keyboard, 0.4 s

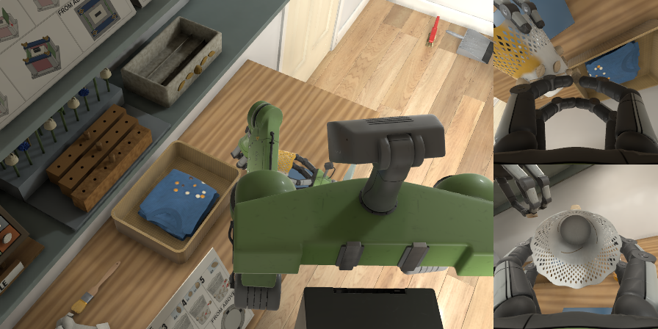R 170 1408 1089, -93 -14 33, 28 28 92, 112, tips 18 -64 147, 18 64 147, -18 64 147, -18 -62 147. L 48 1317 1057, -14 97 20, -86 -1 -52, 7, tips 18 12 131, 18 -12 131, -18 -5 130, -18 6 130. Base. Camera 1606, 2 78 62, 100 -3 0

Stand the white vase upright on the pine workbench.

R> x15 L> d21 r2 w52 i3 q30 j3 x7 thumb 1 0 -1
